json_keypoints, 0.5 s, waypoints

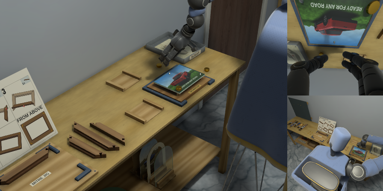R 683 -179 130, 47 4 -88, -4 100 3, 42, tips 0 -33 177, 15 32 178, -15 32 178. Base. Camera -494 1402 1253, 53 -63 -56, -76 -65 0
{"arm": {"points": [626.6, -184.3, 236.0, 684.3, -210.2, 129.4, 682.1, -148.3, 131.2], "thumb": [0.0, -32.7, 176.7], "index": [15.2, 31.7, 178.0], "middle": [-15.2, 31.8, 178.4]}, "base": [0.0, 0.0, 0.000]}

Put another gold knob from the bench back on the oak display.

{"arm": {"points": [733.8, -231.7, 236.3, 783.2, -252.9, 124.6, 745.4, -204.2, 116.0], "thumb": [0.0, -32.7, 176.8], "index": [15.2, 31.3, 177.9], "middle": [-15.2, 32.4, 177.6]}, "base": [0.0, -0.1, 0.000]}
